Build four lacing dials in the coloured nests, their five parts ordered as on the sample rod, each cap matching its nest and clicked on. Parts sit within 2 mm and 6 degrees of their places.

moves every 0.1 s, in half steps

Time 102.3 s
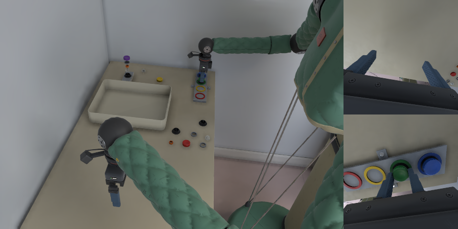C542 R553747606500600500512500599035e679679601 L469688374500600500512500599110e558638285

R501502498
R501506498
R503512499
R503518499
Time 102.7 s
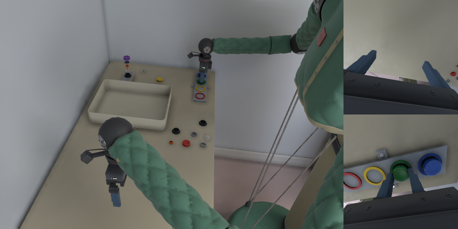C542 R552747606499600500512500599035e679679601 L469688374500600500512500599110e558638285

R504524497
R504522497
hold
R504522497
hold
R504520497
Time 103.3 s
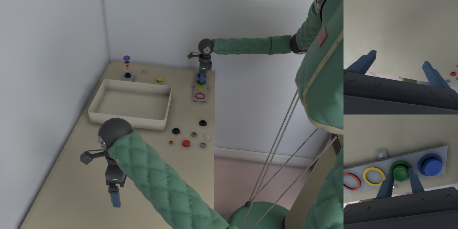C542 R552748606499600501512499599035e678679601 L469688374500600500512500599110e558638285

R504508497
R504498497498500499510
R504496497498500499509
hold
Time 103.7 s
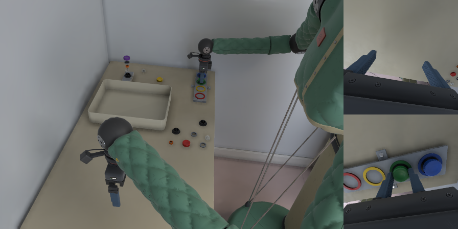C542 R552747606500600500512500599044e678679601 L468688374500600500512500599110e558638285

hold
R504494497
R501478498
R501464494
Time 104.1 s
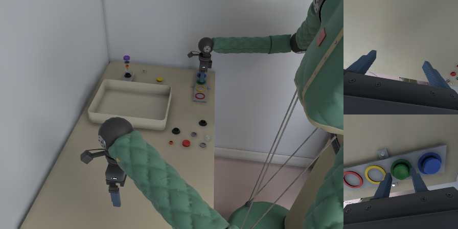C542 R552745606500600500512500599044e679678602 L469688374500600500512500599110e558638285

R499466466
R498478432500500500503
R496484409
R496488395
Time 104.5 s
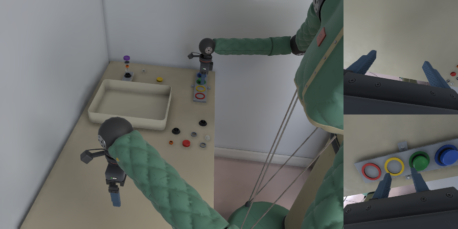C542 R552740591500600500512500599047e678680600 L469688374500600500512500599110e558638285

R495492393e479540465
R496496391e476544459
R495496393
R496498395
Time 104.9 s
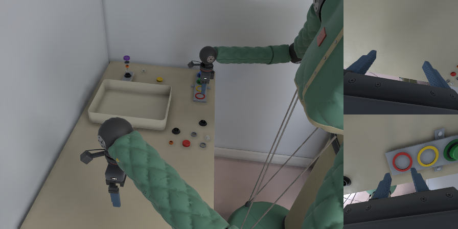C542 R551740567500600500512500599047e675688592 L469688374500600500512500599110e558638285

R496498395
R494498395
R495500393
R496500395
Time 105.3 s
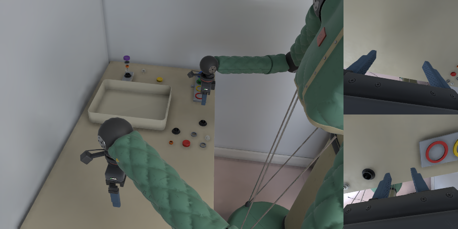C542 R549740543500600500512500599047e670697583 L469688374500600500512500599110e558638285

R495504393
R495506397
R496512409
R498516432
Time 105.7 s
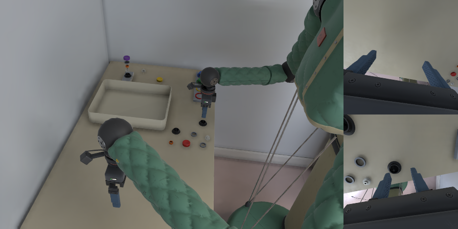C542 R548742522500600500512500599047e664705572 L469688373500600500512500599110e558638285

R501520462
R503520490
R504512502
hold
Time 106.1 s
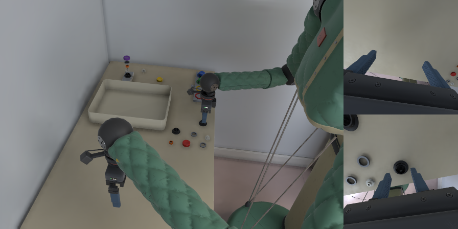C542 R548746519500600500512500599047e664707568 L469688374500600500512500599110e558638285

hold
hold
hold
hold
R503500504
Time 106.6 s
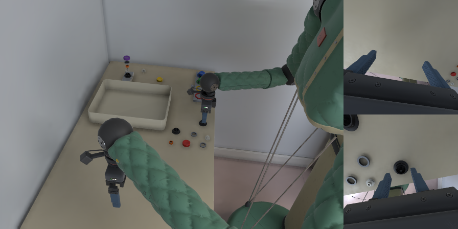C542 R548746518500600500512500599047e663707568 L469688373500600500512500599110e558638285

R502500505
hold
hold
hold
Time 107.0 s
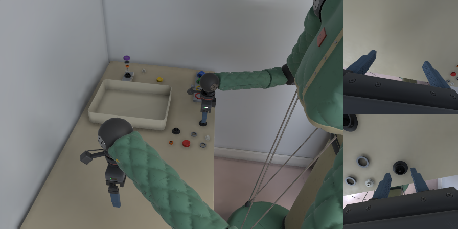C542 R548746519500600500512500599047e664707569 L469688374500600500512500599110e558638285

R502516501
R503530499
R504528500
R504518502
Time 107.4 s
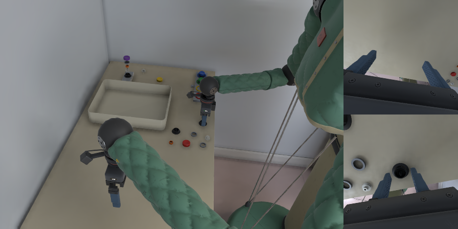C542 R548751519500600500512500599047e664707568 L469688374500600500512500599110e558638285

R502510501
hold
hold
R501498503497500501468
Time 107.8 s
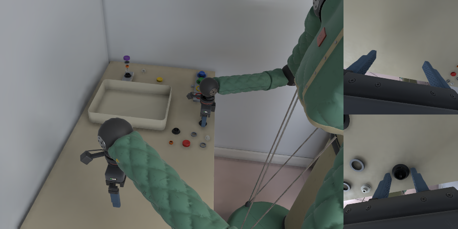C542 R548752519500600500512500599047e665707568 L469688374500600500512500599110e558638285

hold
R502498501500500500500
hold
hold
hold
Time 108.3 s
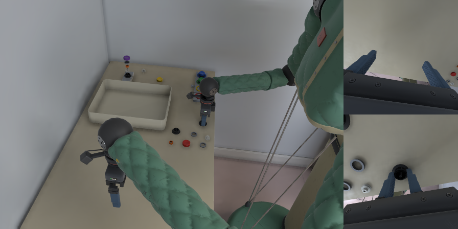C542 R548752519500600499512501599029e665707568 L469688374500600500512500599110e558638285

R504484502
R504466506
R501452525
R501448547499500497500
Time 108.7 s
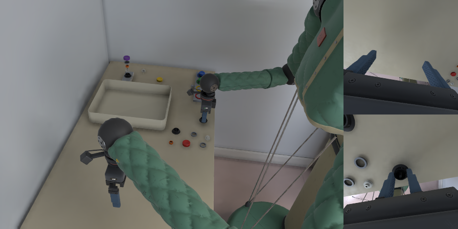C542 R548746521500600499512501599029e664706570 L469688374500600500512500599110e558638285

R503458575500500496500e492482534
R501472594500500496500
R501482603500500496500
R503488604500500496500
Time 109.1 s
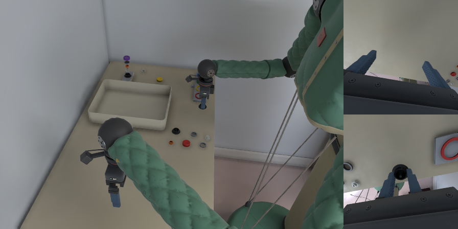C542 R548739540503600499512501599029e666700579 L469688374500600500512500599110e558638285

R503494604500500496500
R502496606500500496500
R501498607
R500500605500500496500
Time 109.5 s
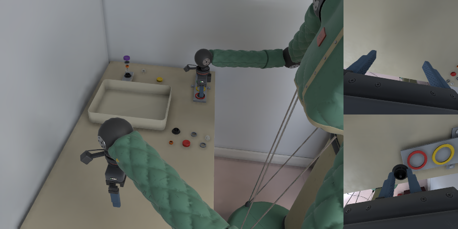C542 R547739560506600499512501599029e668692590 L469688374500600500512500599110e558638285

R501504598
R502504590502500496500
R503506575500500496500
R501506565
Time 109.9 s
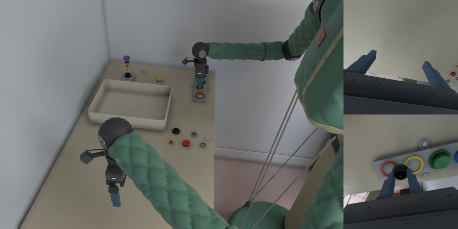C542 R547740580509600499512500599029e668686597 L469688374500600500512500599110e558638285

R500514549499500497500e486498506
R504518533
R510516516501500498500
R516514503
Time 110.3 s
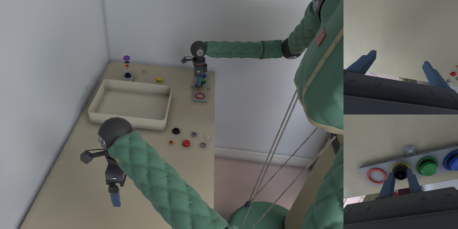C542 R548744590512599498512501599029e668685598 L469688374500600500512500599110e558638285

R512508499
hold
hold
hold
hold
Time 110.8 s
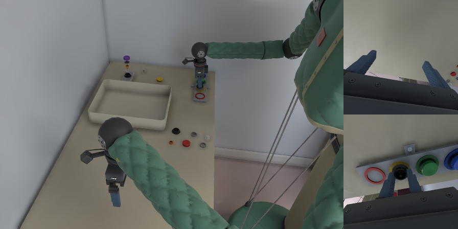C542 R549745590512599498512500599029e669685598 L469688374500600500512500599110e558638285

hold
R502496496
hold
hold
hold
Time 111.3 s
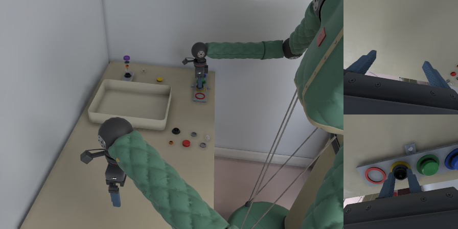C542 R549745590512599498512500599029e669685598 L469688374500600500512500599110e558638285

R503500499
R505504498
R510506498
R511506496
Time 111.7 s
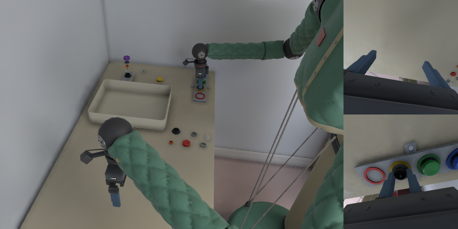C542 R550746590512599498512500599029e670685598 L469688374500600500512500599110e558638285

R511504496
R508504497
R503504499
R498504499
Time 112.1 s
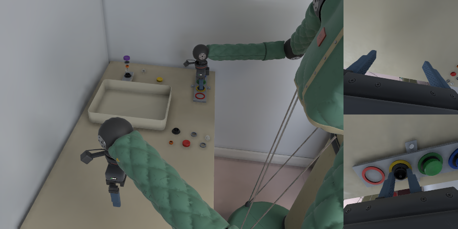C542 R551748589512599498512500599029e671685597 L469688374500600500512500599110e558638285

R497502501
hold
R500498500
R500500500502500505500
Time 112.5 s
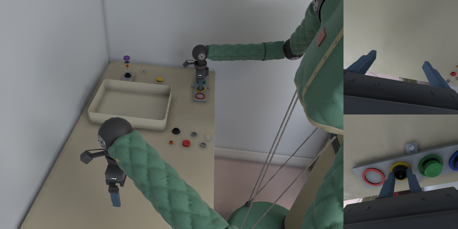C542 R550748589511599498512500599029e670686597 L469688374500600500512500599110e558638285

R503500499503500513500
R503502499501500516500
R503502499501500516500
R503500499502500510500
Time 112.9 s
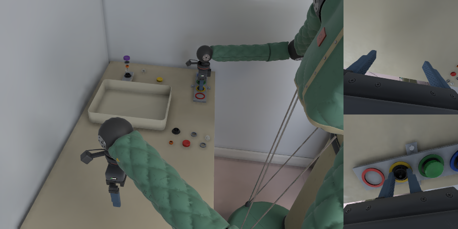C542 R550749589500600500512500599029e676685596 L469688374500600500512500599110e558638285

hold
hold
hold
R503500499500500500510
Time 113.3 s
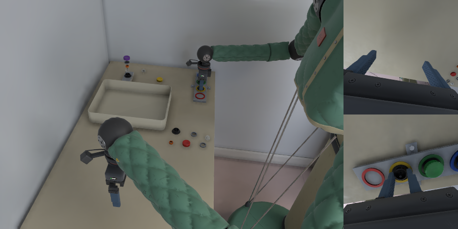C542 R550749589500600500512500599029e676685595 L469688374500600500512500599110e558638285

R503500499500500500509
hold
hold
R502494501
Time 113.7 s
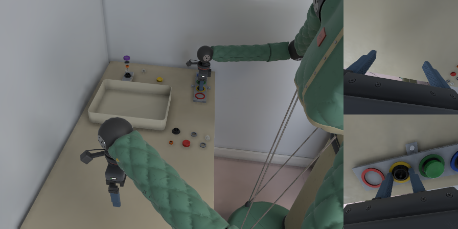C542 R550749589500600500512500599038e676685595 L469688374500600500512500599110e558638285

R502474501
R502454496
R502456470
R501468438500500500490
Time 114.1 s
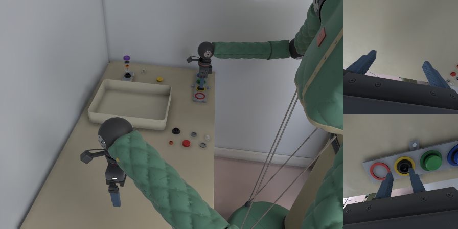C542 R550742585500600500512500599038e676684597 L469688374500600500512500599110e558638285

R502482414
R502490401
R500492395e480540459
R501494394
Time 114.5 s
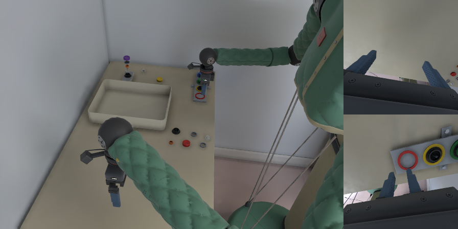C542 R551740563500600500512500599028e675690590 L469688374500600500512500599110e558638285

R502496396
R502498396
R502498396499500502500
R501498398
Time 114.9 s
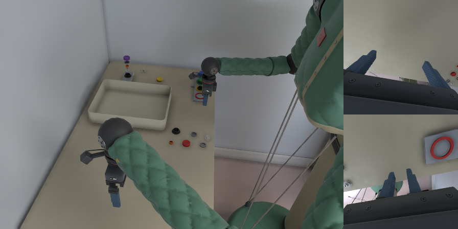C542 R551740540500600500512500599028e671698581 L469688374500600500512500599110e558638285

R502498396
R501498398
R502500396
R503502399
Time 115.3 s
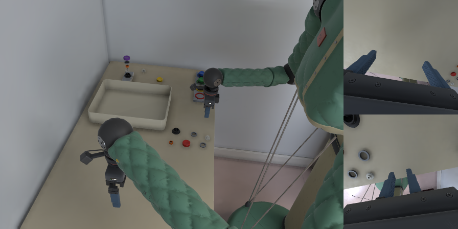C542 R551740520500600500512500599028e666706569 L469688374500600500512500599110e558638285

R503502399
R502504401
R503510412
R501516429
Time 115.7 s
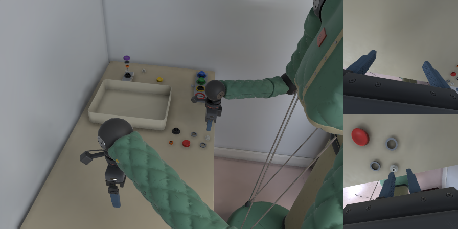C542 R551742496500600500512500599028e661713556 L469688374500600500512500599110e558638285

R502522459
R503522490
R504514502
hold
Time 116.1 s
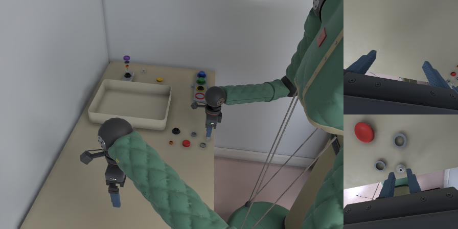C542 R552746493500600500512500599028e661714553 L469688374500600500512500599110e558638285

hold
hold
hold
hold
R501498503
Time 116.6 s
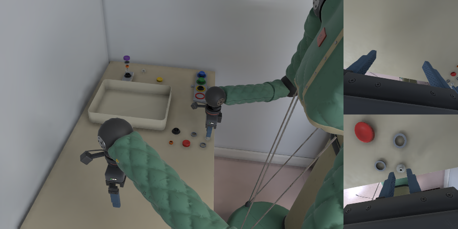C542 R552746493500600500512500599028e661714553 L469688374500600500512500599110e558638285

R502498505
hold
hold
hold
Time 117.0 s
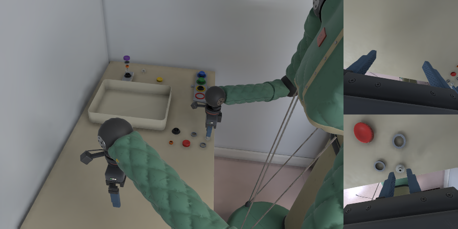C542 R551746493500600500512500599028e661714553 L469688374500600500512500599110e558638285

R503512499
R503524499
R503524499
R502516501
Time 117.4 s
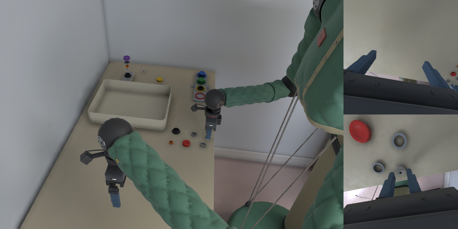C542 R552750493500600500512500599028e662714552 L469688374500600500512500599110e558638285

R502508501
hold
hold
R502498501500500500472
hold
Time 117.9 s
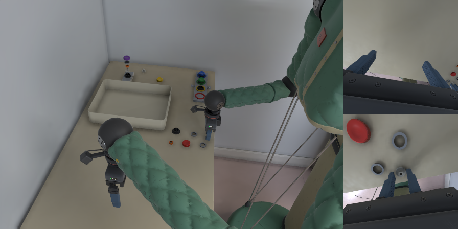C542 R552751493500600500512500599028e662714552 L469688374500600500512500599110e558638285

hold
hold
hold
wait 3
R503484504
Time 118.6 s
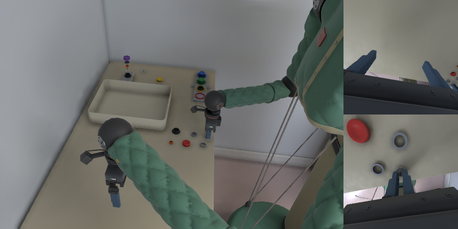C542 R552751492500600500512500599011e662714552 L469688374500600500512500599110e558638285

R502466505
R502450523
R502442546
R502452572
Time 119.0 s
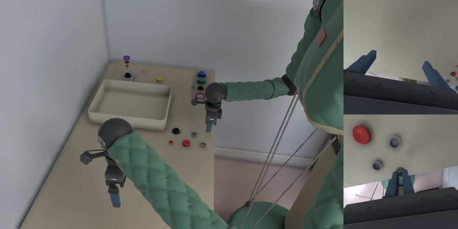C542 R551742497500600500512500599011e661713556 L469688374500600500512500599110e558638285

R503464595
R501474607
R502484606
R503492608
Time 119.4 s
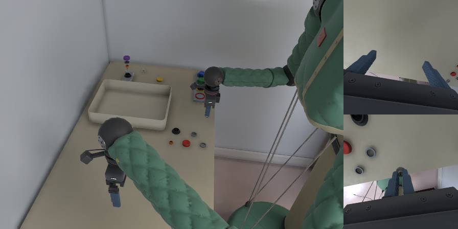C542 R551736519500600500512500599011e665706569 L469688374500600500512500599110e558638285

R504494609
R503496608
R503498608e516468545
R502498610
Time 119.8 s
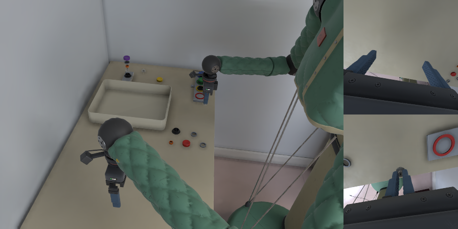C542 R551735543500600500512500599011e671698581 L469688374500600500512500599110e558638285

R503500608
R502500606
R503500604
R503500602
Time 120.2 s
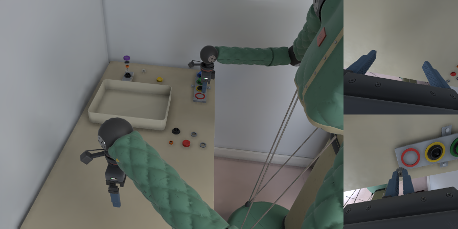C542 R551736566500600500512500599011e675690591 L469688374500600500512500599110e558638285

R502502590
R501504580
R501504567
R503506553e494494508
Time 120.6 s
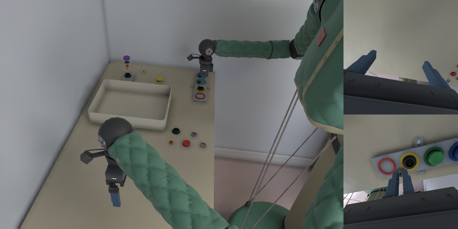C542 R550737584500600499512501599011e676684597 L469688374500600500512500599110e558638285

R503510539
R502518519
R502518505
R503510499
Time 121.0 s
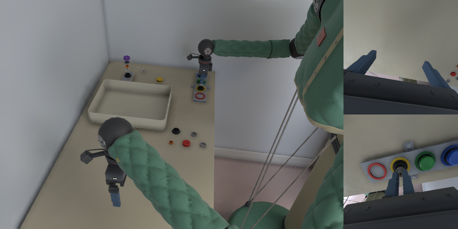C542 R550741590500600500512500599011e677684597 L469688374500600500512500599110e558638285

hold
hold
R501498498
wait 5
R501500498
R501504498
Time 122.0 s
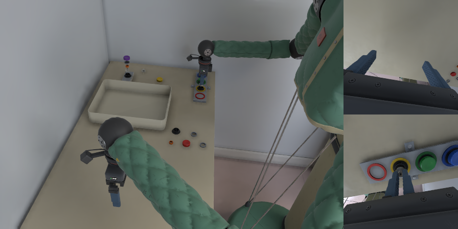C542 R550742589500600500512500599011e677684596 L469688374500600500512500599110e558638285

R501508498
R503508499
R503508499
R503508499
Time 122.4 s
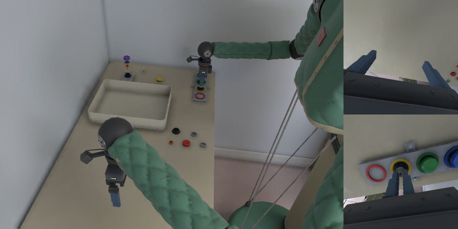C542 R550744589500600500512500599011e677685596 L469688374500600500512500599110e558638285

R501510498
R501510498
R502508501
R502508501
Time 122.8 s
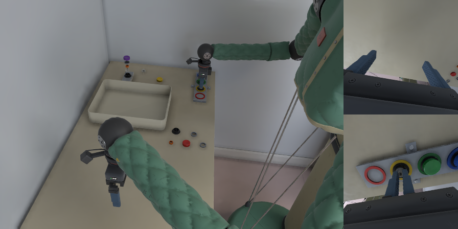C542 R550746589500600500512500599011e677685595 L469688374500600500512500599110e558638285

R503508499
R503506499
hold
R503498499
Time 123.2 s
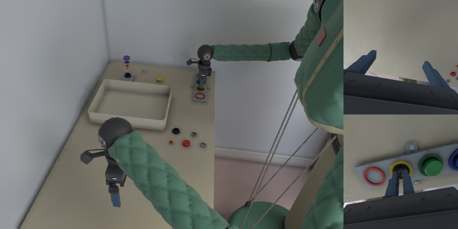C542 R550748589500600500512500599011e677686595 L469688374500600500512500599110e558638285

hold
R502498501
hold
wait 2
R503498499500500500510
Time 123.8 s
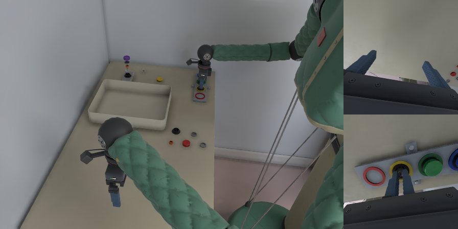C542 R550748589500600500512500599011e677686595 L469688374500600500512500599110e558638285

hold
hold
hold
hold
R500486500
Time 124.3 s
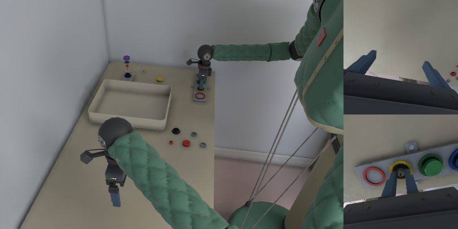C542 R550748589500600500512500599021e677686595 L469688374500600500512500599110e558638285

R500466500
R479462501
R447470503500500500516
R415480505
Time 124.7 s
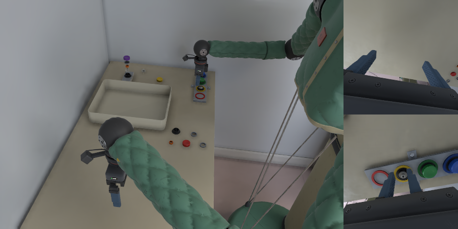C542 R542741589500600500512500599037e671686597 L469688374500600500512500599110e558638285

R396488507
R389492508
R392492507
R392492507
